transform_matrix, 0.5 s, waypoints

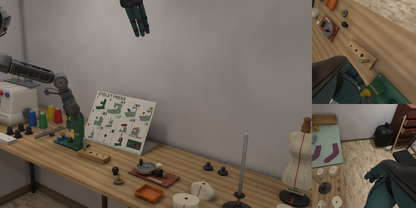R 578 12 726, 25 40 -88, 28 -90 -33, 96, tips 15 -12 123, 21 106 124, 4 106 125, -13 107 122. L 238 641 190, -13 59 -80, -66 55 51, 5, tips 15 -33 124, 16 -62 125, 7 -44 66, -10 -41 59. Base. Camera 543 -1082 784, 8 96 -28, 100 -8 3
right matrix: 0.927 0.279 0.251 0.578 0.162 -0.901 0.402 0.012 0.338 -0.331 -0.881 0.726; gripper: 0.096; thumb: 0.015 -0.012 0.123; index: 0.021 0.106 0.124; middle: 0.004 0.106 0.125; ring: -0.013 0.107 0.122
left matrix: -0.743 -0.657 -0.132 0.238 -0.593 0.553 0.585 0.641 -0.312 0.513 -0.800 0.190; gripper: 0.005; thumb: 0.015 -0.033 0.124; index: 0.016 -0.062 0.125; middle: 0.007 -0.044 0.066; ring: -0.010 -0.041 0.059
base: 0.000 0.000 0.000

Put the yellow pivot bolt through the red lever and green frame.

left matrix: -0.742 -0.657 -0.132 0.252 -0.593 0.553 0.585 0.657 -0.312 0.513 -0.800 0.191; gripper: 0.000; thumb: 0.016 -0.038 0.123; index: 0.016 -0.058 0.124
